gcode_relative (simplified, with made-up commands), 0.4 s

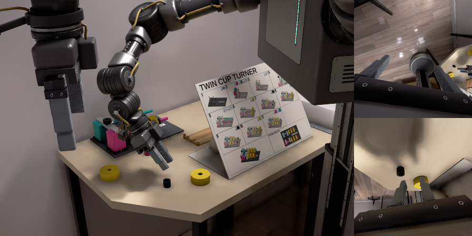R 401 -156 63, -51 22 -83, -40 -92 0, 32. L 560 333 439, 0 0 -100, 0 -100 0, 110. Camera 466 846 668, -9 -90 -42, -99 12 -4

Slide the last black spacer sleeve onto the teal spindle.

T1 G91 G1 X2.9 Y23.6 Z-11.4 A2.5 B5.1 C-3.9 S31.6
T2 G91 G1 X0.1 Y-0.1 Z0.0
